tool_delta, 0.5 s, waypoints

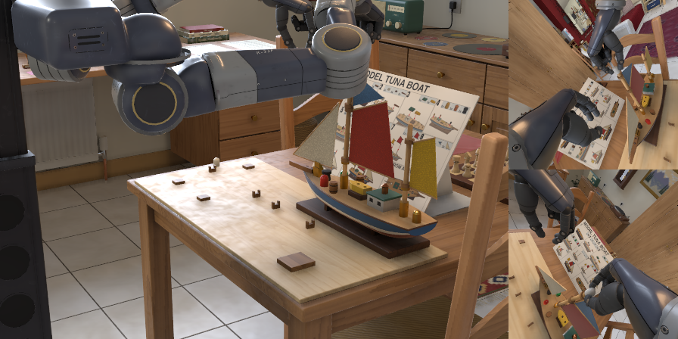R 200 278 1538, -3 100 3, 48 -1 88, 4, tips 15 33 124, 16 60 125, 7 44 67, -10 41 59, -22 41 53. L 101 278 1662, 17 98 -3, -97 18 15, 17, tips 15 -31 125, 24 -63 125, 6 -63 125, -10 -40 66, -21 -39 60. Base. Camera 651, 0 32 95, 100 1 0

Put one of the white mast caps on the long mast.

R501499504500500500496t501505499i501496499m500500500r500500500l501500501 L500500500500500500499t500500500i500500500m500500500r500500500l500500500 B500500500
